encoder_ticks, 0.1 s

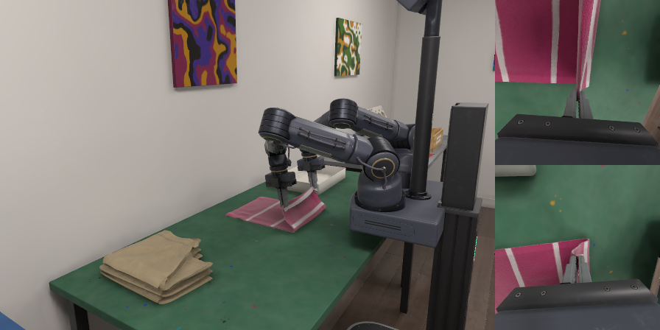R joints -60 87 -80 104 -113 -74 54, 415 -110 911, -17 0 -98, -98 1 17, 4. L joints 32 58 53 105 114 -72 -34, 417 158 908, -17 0 -99, -99 0 17, 4. Torso joints 586. Base. Camera -261 1393 1416, 55 -80 -24, -83 -56 -2
1361,3036,1134,3229,763,1201,2662,4,2408,2712,2646,3248,3345,1228,1664,4,586,0,0,2048

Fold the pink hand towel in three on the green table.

1361,3037,1134,3229,761,1200,2663,4,2408,2712,2646,3247,3346,1226,1664,4,586,0,0,2048
